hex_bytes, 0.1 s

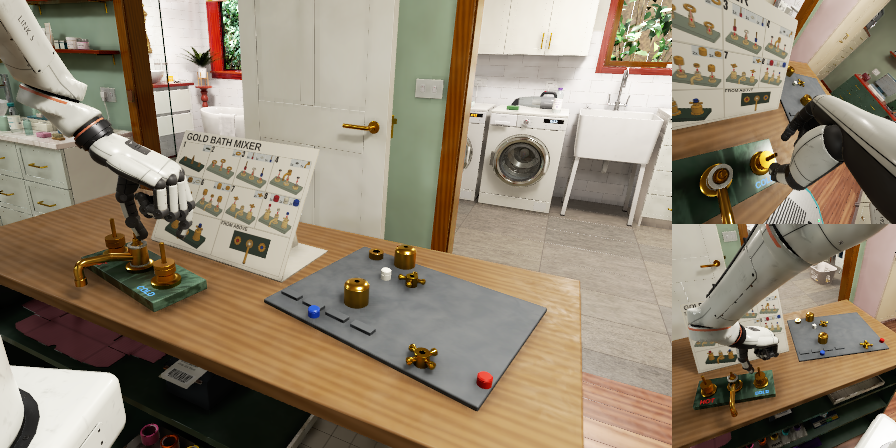R -331 326 788, 0 100 1, 99 0 12, 30, tips 21 31 176, 22 103 178, 9 62 105, -14 57 94, -31 56 84. Base. Camera 464, 1 36 93, 100 -2 0

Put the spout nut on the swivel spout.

7FA82C7DF8007FE7F2C8B80580C8007FA7F2809800800800800800800800800800800800800
